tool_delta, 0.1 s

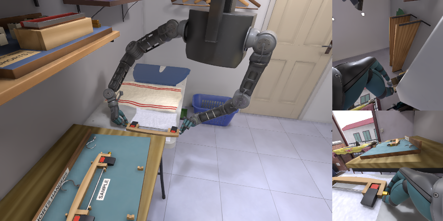R -228 744 931, 66 74 -12, -19 1 -98, 3, tips 15 34 124, 16 60 126, 7 45 63, -10 43 56. L 124 747 880, -54 31 -78, 7 94 33, 11, tips 16 -28 124, 16 -65 125, 6 -44 65, -10 -42 58. Base. Camera 1500, 2 56 83, 100 -4 0

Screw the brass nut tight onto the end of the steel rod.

R500500500500500500497t501511497i501489497m500500500r500500500 L500500500487500494499t500500500i499499500m500501507r500501506 B500500500
